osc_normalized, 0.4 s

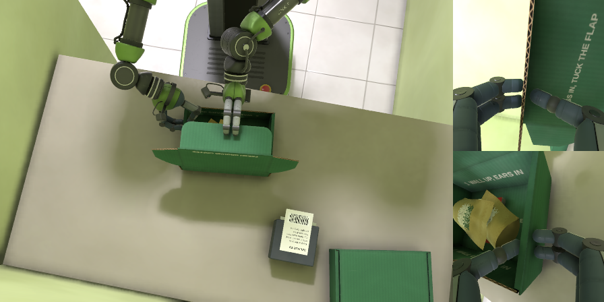R 472 -117 61, 45 43 -78, 21 -90 -37, 12, tips 0 -15 129, 12 14 131, -12 14 131. L 533 16 240, 99 0 13, 13 0 -99, 7, tips 0 10 128, 12 -13 130, -12 -13 130. Base. Camera 777 32 1383, -18 -2 -98, -9 100 0

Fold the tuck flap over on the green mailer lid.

[-0.005, -0.025, 0.068, 0.000, 0.000, 0.000, 0.55, 0.000, -0.058, 0.003, 0.000, 0.059, 0.002, 0.000, 0.064, 0.001, 0.017, 0.002, 0.048, -0.004, 0.119, 0.006, 0.50, 0.000, 0.055, 0.005, 0.000, -0.078, 0.010, 0.000, -0.078, 0.009, 0.000, 0.000, 0.000]
